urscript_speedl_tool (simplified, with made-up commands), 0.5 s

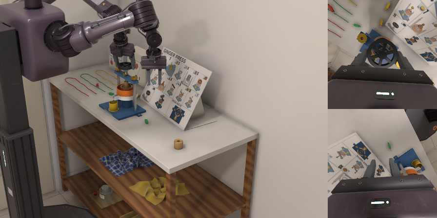R -44 826 1970, 1 100 0, -100 1 -1, 36. L -188 809 2142, 11 97 23, 91 0 -42, 79. Base. Camera 1040, 0 44 90, 100 0 0

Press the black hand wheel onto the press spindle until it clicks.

right: speedl(in_tool([-0.001, -0.002, 0.001, 0.00, 0.00, 0.00]), a=5)
right: rq_move(171)
left: speedl(in_tool([0.004, 0.002, -0.018, 0.00, 0.00, 0.00]), a=5)
left: rq_move(96)
set_base([0.000, 0.000, 0.000])
